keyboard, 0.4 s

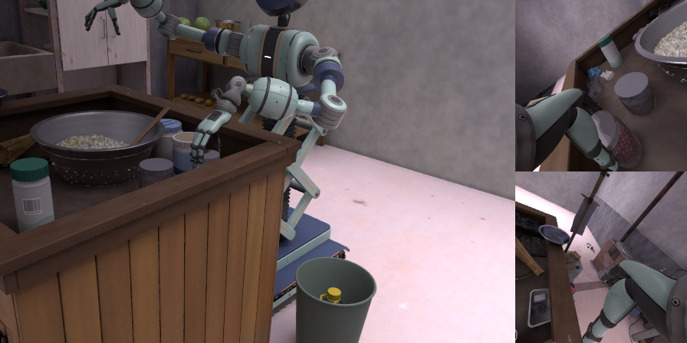R -605 270 1997, -10 100 -1, -98 -10 -14, 96, tips 15 -12 123, 21 106 124, 4 106 125, -13 107 122. L -120 525 1347, -1 100 -3, 59 3 81, 89, tips 15 5 124, 21 -99 126, 4 -99 125, -13 -100 122. Camera 1386, 3 39 92, 100 -7 0

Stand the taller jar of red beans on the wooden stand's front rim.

L> x14 thumb 0 -5 0 index 0 6 0 middle 0 6 0 ring 0 6 0
